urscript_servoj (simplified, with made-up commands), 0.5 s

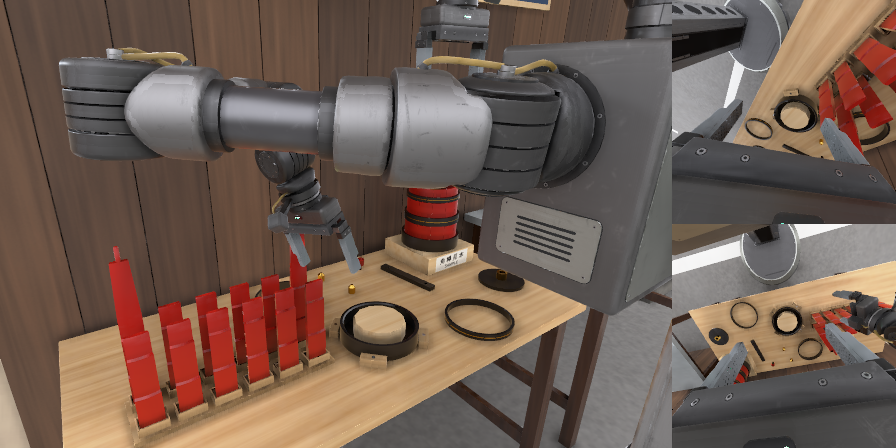R joints 151 -4 -96 104 -57 56 -149, 312 57 602, 0 0 -100, 0 100 0, 110. L joints 96 56 -97 131 -70 11 96, 383 256 308, -9 -32 -94, 94 29 -19, 110. Torso joints 826. Base. Camera -191 620 631, 78 -52 -35, -56 -83 0
right: servoj([2.6425, -0.0624, -1.6801, 1.8070, -0.9905, 0.9737, -2.5943])
right: rq_move(0)
left: servoj([1.6815, 0.9814, -1.6956, 2.2940, -1.2161, 0.1961, 1.6705])
left: rq_move(0)
set_torso([0.826])
set_base([0.000, 0.000, 0.0000])

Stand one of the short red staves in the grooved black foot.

right: servoj([2.6431, -0.0621, -1.6803, 1.8056, -0.9908, 0.9751, -2.5953])
left: servoj([1.9295, 0.7840, -1.9763, 2.3371, -1.2082, 0.1204, 1.5796])
